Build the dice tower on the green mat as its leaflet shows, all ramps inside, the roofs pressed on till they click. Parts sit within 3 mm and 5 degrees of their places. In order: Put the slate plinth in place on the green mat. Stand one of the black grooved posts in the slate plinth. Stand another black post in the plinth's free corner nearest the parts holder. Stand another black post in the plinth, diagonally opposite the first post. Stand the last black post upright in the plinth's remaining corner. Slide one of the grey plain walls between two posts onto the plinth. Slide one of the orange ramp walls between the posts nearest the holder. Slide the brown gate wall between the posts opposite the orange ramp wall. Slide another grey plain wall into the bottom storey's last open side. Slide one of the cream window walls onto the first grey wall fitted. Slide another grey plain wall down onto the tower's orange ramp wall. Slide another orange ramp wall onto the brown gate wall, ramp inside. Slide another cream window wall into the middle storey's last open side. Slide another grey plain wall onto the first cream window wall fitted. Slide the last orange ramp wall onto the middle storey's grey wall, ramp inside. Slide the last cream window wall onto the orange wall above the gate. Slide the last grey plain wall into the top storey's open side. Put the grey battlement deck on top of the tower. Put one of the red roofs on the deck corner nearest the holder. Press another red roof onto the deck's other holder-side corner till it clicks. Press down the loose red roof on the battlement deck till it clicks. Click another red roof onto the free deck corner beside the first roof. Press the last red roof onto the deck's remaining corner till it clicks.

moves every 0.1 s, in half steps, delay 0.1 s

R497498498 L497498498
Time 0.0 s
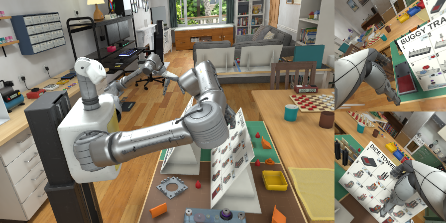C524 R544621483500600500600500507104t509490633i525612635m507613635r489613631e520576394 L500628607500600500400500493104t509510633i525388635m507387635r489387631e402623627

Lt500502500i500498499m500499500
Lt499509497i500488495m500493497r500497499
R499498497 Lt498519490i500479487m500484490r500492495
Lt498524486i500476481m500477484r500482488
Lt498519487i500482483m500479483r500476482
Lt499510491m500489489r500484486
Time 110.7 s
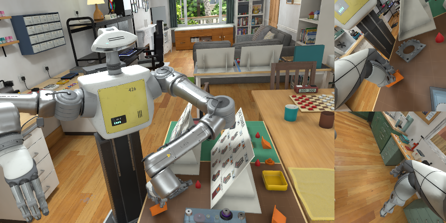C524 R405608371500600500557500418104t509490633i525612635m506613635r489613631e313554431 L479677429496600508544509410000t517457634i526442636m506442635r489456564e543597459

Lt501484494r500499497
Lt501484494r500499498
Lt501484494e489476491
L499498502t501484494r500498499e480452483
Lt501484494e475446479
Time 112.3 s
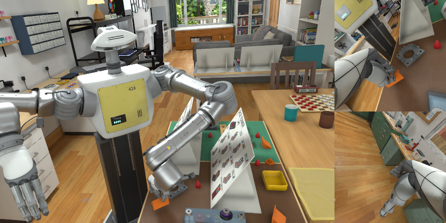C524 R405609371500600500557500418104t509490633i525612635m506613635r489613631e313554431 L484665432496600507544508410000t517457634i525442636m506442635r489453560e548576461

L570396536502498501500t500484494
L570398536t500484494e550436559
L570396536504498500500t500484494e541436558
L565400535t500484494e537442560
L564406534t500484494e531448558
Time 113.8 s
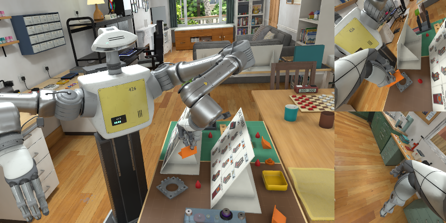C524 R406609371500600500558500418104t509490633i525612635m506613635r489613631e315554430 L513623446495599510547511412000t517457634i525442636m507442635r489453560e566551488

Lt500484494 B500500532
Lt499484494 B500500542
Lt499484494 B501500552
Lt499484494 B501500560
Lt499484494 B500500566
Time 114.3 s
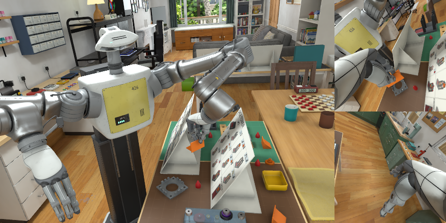C524 R431608369500600500570500428104t509490633i525612635m506613635r489613631e333554411 L524623460493599509560511421000t517457634i525442636m507442635r489453560e571551512

Lt499484494 B500501572
Lt499484494 B501501576
Lt499484494 B501500579
Lt499484494 B500500580
L499498502t499484494 B500500580
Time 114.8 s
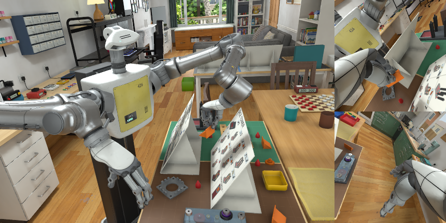C524 R476609375500600500587500450104t509490633i525612635m506613635r489613631e371554389 L540624489491599507580511440000t517457634i525442636m507442635r489453560e571551553

Lt499484494 B500500577
Lt499484494 B501500574
Lt499484494 B501501570
Lt499484494 B500501564
Lt499484494 B500500556
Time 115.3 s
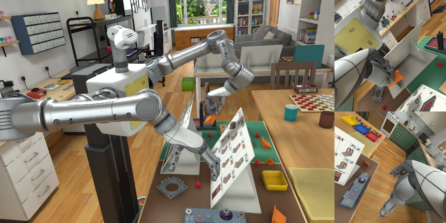C524 R516609394499600500597501476104t509490633i525612635m506613635r489613631e411554378 L547623521490599504593511465000t517457634i525442636m507442635r489453560e559551590

Lt499484494 B500500547
Lt499484494 B500500538
Lt499484494 B500500528
Lt499484494 B500500518
Lt499484494
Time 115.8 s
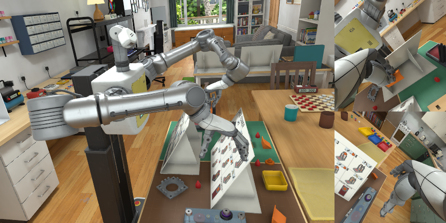C524 R535609408500600500600500491104t509490633i525612635m506613635r489613631e431554377 L547623539489599502597511479000t517457634i525442636m507442635r489453560e550551606

Lt499484494
Lt499484494
Lt498484494
Lt498484494
Lt498484494
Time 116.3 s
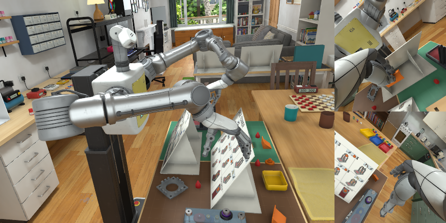C524 R536609409500600500600500492104t509490633i525612635m506613635r489613631e431554377 L547623539489599503597511480000t517457634i525442636m507442635r489453560e550551606

Lt498484494
Lt498484494
Lt498484494
Lt498484494
L500500507t498484494
L505502529t498484494
L511504557500498500500t498484494
L518506590499498502500t498484494e480508563
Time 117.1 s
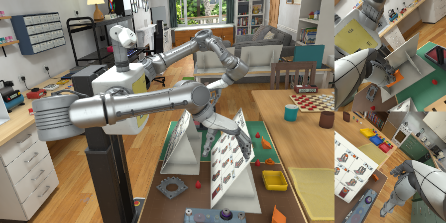C524 R536609409500600500600500492104t509490633i525612635m506613635r489613631e431554377 L548624545489599502597511480000t517457634i525442636m507442635r489453560e549552612

L523508612501498503500t498484494e470508579
L524510621t498484494e466510578
L525512623502498501500t498484494e464510574
L527510624502498501500t498484494e462512570
L527510624502498501500t498484494e463516564
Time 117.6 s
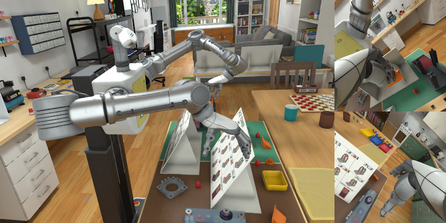C524 R536608409500600500600500492104t509490633i525612635m506613635r489613631e431554377 L556627577487599501598513482000t517457634i525442636m507442635r489453560e539555633

L527512624501498503500t498484494e464514555
L526512622502498501500t498484494e467512548
L523516608503498502500t498484494e473516538
L519522589t498484494e484518525
L511530553503500499500t498484494e495518511
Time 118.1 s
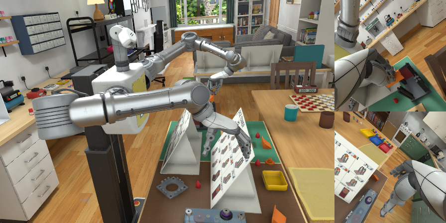C524 R536608409500600500600500492104t509490633i525612635m506613635r489613631e431554377 L562631606485599501598515485000t517457634i525442636m507442635r489453560e530559646

L502534518t497484494e504516500
L499522502t497484494
Lt497484494
Lt497484494
Lt497484494
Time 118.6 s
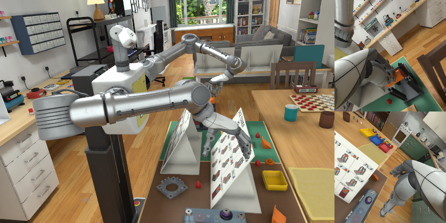C524 R536608409500600500600500492104t509490633i525612635m506613635r489613631e431554377 L563636608485599502598515485000t517457634i525442636m507442635r489453560e530561647

Lt497484494i498508497
Lt497484494
L498500499t497484494
Lt497484494
Lt497484494
Lt497484494
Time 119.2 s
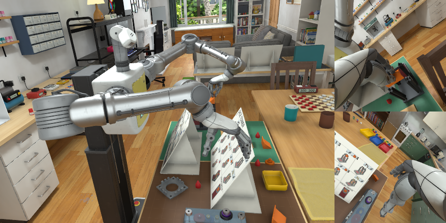C524 R536608409500600500600500492104t509490633i525612635m506613635r489613631e431554377 L563637608485599502598515485000t517457634i525442636m507442635r489453560e530561647

Lt497484494
Lt497484494
L497500501t497484494
L496504500t497484494
L497508498500498500500t497484494
L497512498t497485494
L496518500t497485494
L497520501t497485494
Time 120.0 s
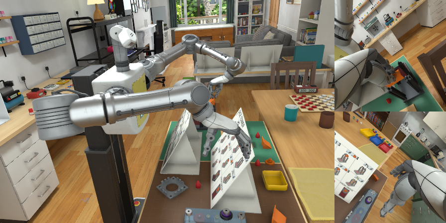C524 R536608409500600500600500492104t509490633i525612635m506613635r489613631e431554377 L562640608485599502598515486000t517457634i525442636m507442635r489453560e531562646

L497520501t496484494
L497518501t496484494
L499512502t496485494
Lt496485494
Lt496485494
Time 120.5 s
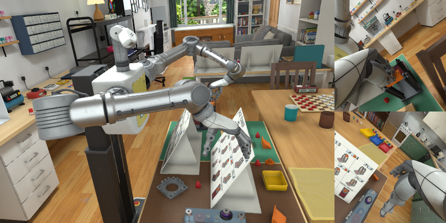C524 R536608409500600500600500492104t509490633i525612635m506613635r489613631e431554377 L563644608485599502598515485000t517458634i525442636m507442635r489453560e532564646

Lt496485495
Lt496485495
L497512501t496484494
L497536501t496484494
L497558501t496484494e517528489
L499568502t496485494e519528486
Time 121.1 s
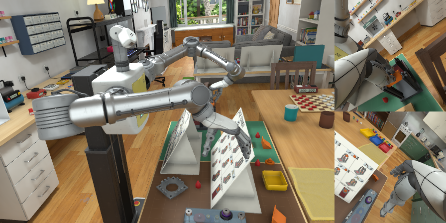C524 R536608409500600500600500492104t509490633i525612635m506613635r489613631e431554377 L562649608485599502598515486000t517457634i525442636m507442635r489453560e533568645

L499570502t496485494
L497570501t496485494
L497566501t496485494
L497560501t496485495
L497546501t496485495
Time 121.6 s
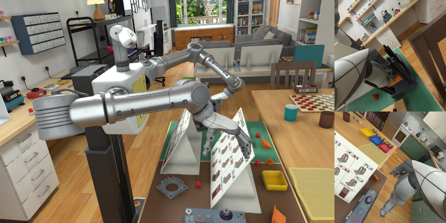C524 R536608409500600500600500492104t509490633i525612635m506613635r489613631e431554377 L562668608484599502598516486000t517458634i525442636m507442635r489453560e537578643

L497530501t496485494
L499514502t496484494
L499504502t495485494
Lt498492498i499504499m500503499
Lt500500501i500501500m500501500
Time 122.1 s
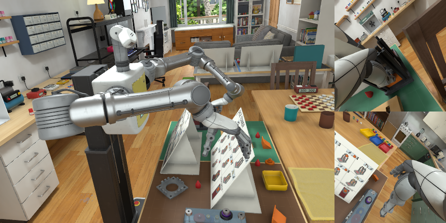C524 R536608409500600500600500492104t509490633i525612635m506613635r489613631e431554377 L562674608485599502598515486000t517458634i525442636m507442635r489453560e538580642

Lt500501500i500499500m500499500
hold
Lt500500499i500499499m500499499
Lt500501500i500499500m500499500
Lt499505500i500495500m500495500
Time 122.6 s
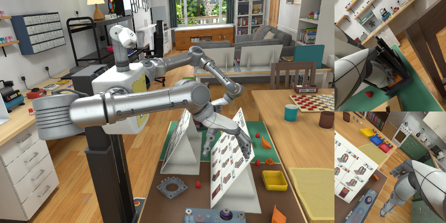C524 R536608409500600500600500492104t509490633i525612635m506613635r489613631e431554377 L562674608485599502598515486003t517460634i526440636m507440635r489453560e538580642

Li500494500r500502505
Lt500503499
Lt500501500i500498500r500501506
L497486501r500501506e503488495
L497462501
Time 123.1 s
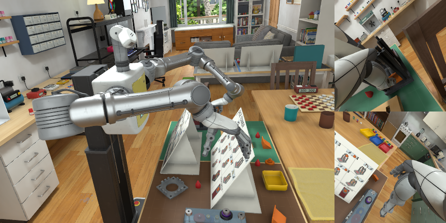C524 R536608409500600500600500492104t509490633i525612635m506613635r489613631e431554377 L562674608485599502598515486013t516464634i526434636m507435635r489455567e538579642

L497438501t500499500r500501503
L497424501i500501500
L499416502r500501501
L500416500e487458506
L510424492e501466491
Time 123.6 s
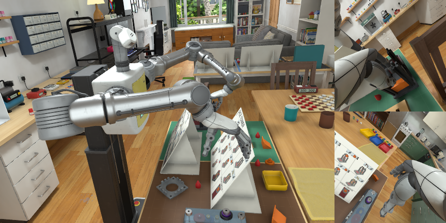C524 R536608409500600500600500492104t509490633i525612635m506613635r489613631e431554377 L562656608486599502598514485012t516464634i525435636m507435635r489457571e533569645

L532438476500502500500e517478473
L558464459499502497500e539496451
L581494445499502494500e553514432
L581530445499502494500e559534424
L562572456500502496500e549552432
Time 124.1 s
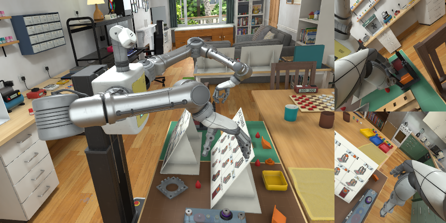C524 R536608409500600500600500492104t509490633i525612635m506613635r489613631e431554377 L577646598488599501598512484012t516464634i525435636m507435635r489457571e543569632

L544594469502502494500e541564441
L531596477e531566449
L521582485499502494500e521554461
L509560494
L500534500499500497500
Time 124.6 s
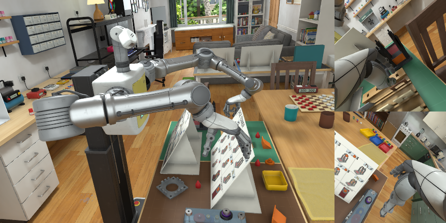C524 R536608409500600500600500492104t509490633i525612635m506613635r489613631e431554377 L587668591491600502598510483012t516464634i525435636m507435635r489457571e551583621

L496514502
hold
hold
L497506501
L497514501
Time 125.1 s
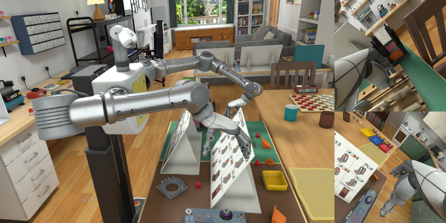C524 R536608409500600500600500492104t509490633i525612635m506613635r489613631e431554377 L587672591491600502598509483012t516464634i525435636m507435635r489457571e551585621

L496520502
L496522502
L497520501
L499518502
L499510502
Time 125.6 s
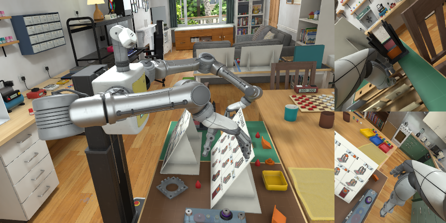C524 R536608409500600500600500492104t509490633i525612635m506613635r489613631e431554377 L587677591491600502598509483012t516464634i525435636m507435635r489457571e551589620

hold
hold
Lt501497500i500505499m500503500
Lt501495500i500506499m500504500
L497498501500502500500i500505500m500504500
Lt501496500i500504500m500504500
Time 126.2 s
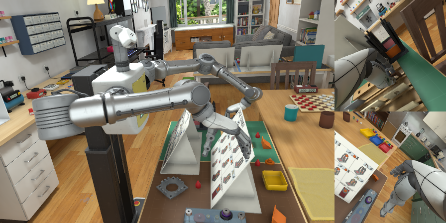C524 R536608409500600500600500492104t509490633i525612635m506613635r489613631e431554377 L587678591491600502598509483005t517460634i526440635m507438635r489457571e551589619

Lt500499500i500499500m500504500
Lt500501500i500499500m500505500
Lt500496499i499503500m500500499
Lt501490497i499506498m500501498r500499498
Lt502486495i499507497m500503497r500500497
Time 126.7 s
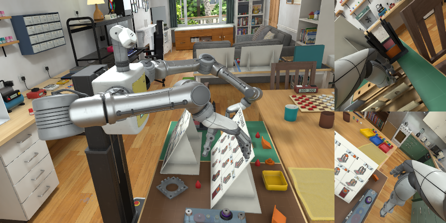C524 R536609409500600500600500492104t509490633i525612635m506613635r489613631e431554377 L587678591491600502598509482002t517459635i525441636m507442635r489457571e551589619

Lt501487495i499507497m499505497r500500497
L499494502t501488496m499505498r500500497
L499484502t501489496r500500497
L498478503t501489496r500500497
L496478502t501488496r500499497
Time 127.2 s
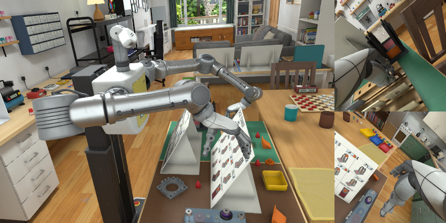C524 R536609409500600500600500492104t509490633i525612635m506613635r489613631e431554377 L587676591491600502598509482000t517457634i526442635m506442634r489456566e551587620

L497484501t501488496r500499497
Lt501488496r500499497
Lt501488496
Lt501488496r500499498
Lt501488496
